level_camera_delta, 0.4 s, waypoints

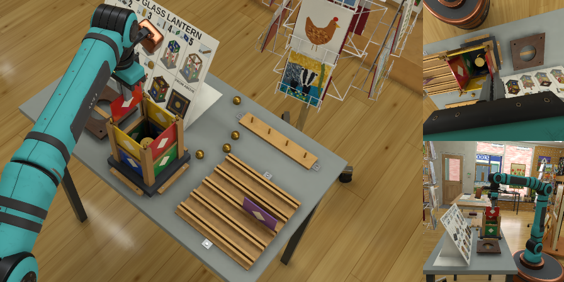R -177 924 762, 0 100 0, -77 0 63, 3. Camera 1172, 3 83 56, 100 -4 0

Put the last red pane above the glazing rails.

R501552499500500500497
